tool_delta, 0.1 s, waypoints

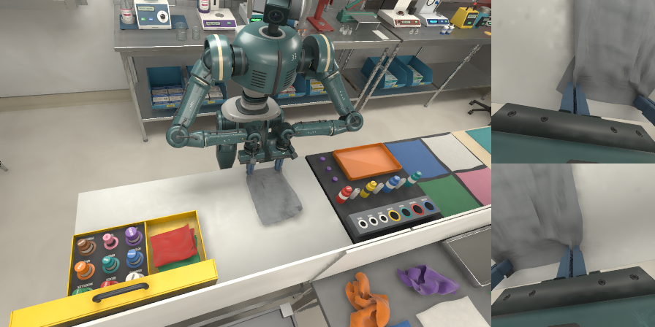R 139 943 713, 7 98 -19, -96 2 -26, 3. L 275 943 751, 4 98 -20, -97 -2 -26, 2. Base. Camera 961, 10 77 63, 99 -13 0

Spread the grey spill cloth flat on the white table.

R500500500501501500510 L500500500499501500510 B500500500
